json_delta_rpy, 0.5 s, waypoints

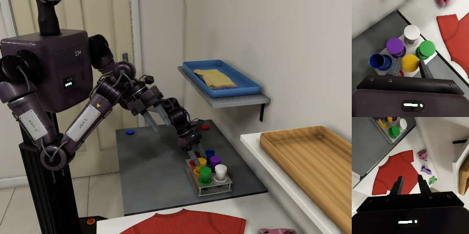R 539 -75 367, 59 2 -81, 81 3 59, 40. L 606 156 109, 55 -10 -83, -18 -98 0, 48. Base. Camera 917 -860 797, -35 84 -42, 92 38 -1

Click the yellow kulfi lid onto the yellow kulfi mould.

{"right": {"position": {"x": -0.1, "y": 0.0, "z": 0.0}}, "left": {"position": {"x": -2.1, "y": 0.5, "z": -8.3}, "rotation": {"roll": 0.0, "pitch": 0.4, "yaw": 0.0}, "grip": 0.39}, "base": {"forward": 0.0, "left": 0.1, "turn_left": 0.0}}
